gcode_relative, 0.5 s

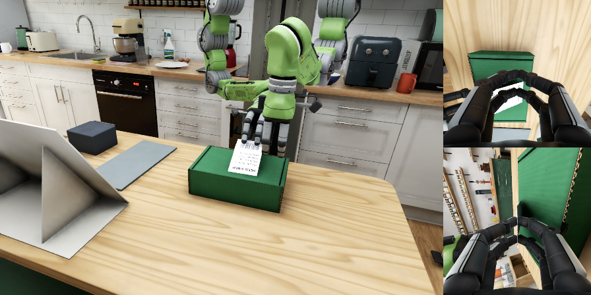R 483 25 990, 94 2 -35, -35 -1 -94, 0, tips 18 -4 145, 18 6 145, -18 5 145, -18 -5 145. L 557 100 1011, 3 0 -100, 100 3 3, 0, tips 18 7 143, 18 -3 144, -18 -5 143, -18 5 143. Base. Camera 1172 165 1309, -86 -28 -44, -32 95 3

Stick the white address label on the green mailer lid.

T1 G91 G1 X-1.7 Y-0.3 Z-7.3 A-0.2 B5.3 C0.3 S0.6
T2 G91 G1 X1.8 Y-66.1 Z-49.2
T2 M100 (thumb) 0.0 9.2 5.4
T2 M100 (index) 0.0 -13.4 8.5
T2 M100 (middle) 0.0 -11.9 7.5
T2 M100 (ring) 0.0 11.8 7.5
